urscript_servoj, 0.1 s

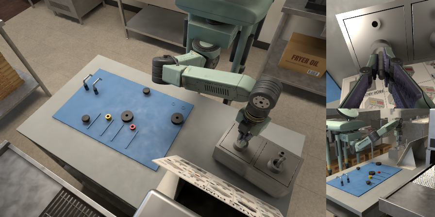R joints 13 118 -72 92 -61 104 -73, 587 305 1074, 0 1 -100, 34 94 1, 9. Torso joints 615. Base. Camera 1031 275 1774, -49 -33 -81, -50 86 -5
servoj([0.2329, 2.0573, -1.2587, 1.6090, -1.0578, 1.8178, -1.2711])
rq_move(236)
set_torso([0.615])
set_base([0.000, 0.000, 0.0000])

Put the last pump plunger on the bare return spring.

servoj([0.2360, 2.0471, -1.2663, 1.6259, -1.0661, 1.8062, -1.2655])
rq_move(178)
set_base([0.000, 0.000, -0.0002])
